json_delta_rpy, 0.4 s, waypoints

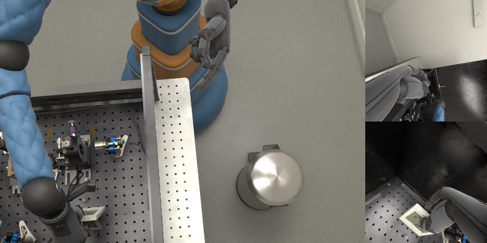R 319 -690 129, -22 17 -96, 73 -62 -28, 9, tips 17 31 124, 24 57 125, 6 56 124, -13 56 120. L 323 -294 417, -20 -97 16, -76 26 60, 0, tips 35 -77 94, 30 -110 121, 6 -40 64, -13 -37 60. Camera 525 -542 1063, -18 21 -96, 77 64 0

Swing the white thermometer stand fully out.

{"right": {"position": {"x": 2.1, "y": -1.3, "z": -26.0}, "rotation": {"roll": -0.3, "pitch": 0.4, "yaw": -0.5}, "grip": 0.00, "thumb": {"thumb_x": 2.5, "thumb_y": 23.1, "thumb_z": -8.0}, "index": {"index_x": -0.9, "index_y": -13.3, "index_z": -4.8}, "middle": {"middle_x": 0.0, "middle_y": -8.6, "middle_z": -4.5}, "ring": {"ring_x": -0.1, "ring_y": -0.7, "ring_z": -0.4}}, "left": {"position": {"x": -0.7, "y": 0.3, "z": 0.3}, "thumb": {"thumb_x": 0.0, "thumb_y": 0.2, "thumb_z": 0.1}, "index": {"index_x": 0.0, "index_y": 0.1, "index_z": 0.0}, "middle": {"middle_x": 0.0, "middle_y": 0.7, "middle_z": 0.6}, "ring": {"ring_x": 0.3, "ring_y": 0.6, "ring_z": 0.0}}}
